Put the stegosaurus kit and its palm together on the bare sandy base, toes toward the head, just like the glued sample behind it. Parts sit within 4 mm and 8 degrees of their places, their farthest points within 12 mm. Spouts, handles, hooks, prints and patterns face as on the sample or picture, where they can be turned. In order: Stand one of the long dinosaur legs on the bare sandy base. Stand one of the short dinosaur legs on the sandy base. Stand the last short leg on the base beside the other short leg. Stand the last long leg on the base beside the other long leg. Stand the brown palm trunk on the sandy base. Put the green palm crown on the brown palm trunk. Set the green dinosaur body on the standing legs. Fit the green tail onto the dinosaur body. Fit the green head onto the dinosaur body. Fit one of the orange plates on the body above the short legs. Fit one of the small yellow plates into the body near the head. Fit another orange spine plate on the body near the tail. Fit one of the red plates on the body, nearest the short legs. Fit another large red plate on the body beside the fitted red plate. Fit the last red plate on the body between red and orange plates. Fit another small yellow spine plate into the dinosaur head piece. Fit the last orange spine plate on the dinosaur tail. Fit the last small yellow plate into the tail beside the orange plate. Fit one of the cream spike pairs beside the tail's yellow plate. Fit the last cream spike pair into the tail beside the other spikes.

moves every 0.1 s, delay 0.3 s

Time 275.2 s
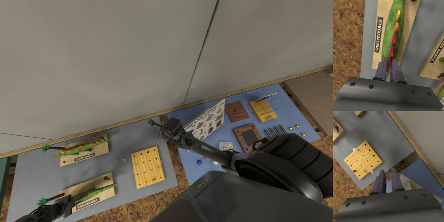C568 R487671278471595505519500598018e578649239 L361709181499600499465500594016e388584139

L520490506
L532500510
L541508514
L547514516500501499500
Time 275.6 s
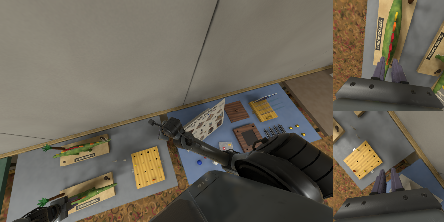C568 R486671278471595505519500598018e578649239 L363701182499600500465500594022e388578136

L548516516
L548516516500501500500
L548515517
L549515516
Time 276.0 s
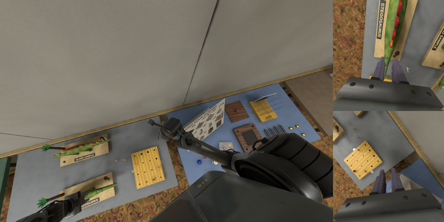C568 R487671278471595505519500598018e578649239 L380703188499600499466500594022e389580136

L549515516500501500500
L549516516
L549516517e505529519
L549515516500501499500e507529521
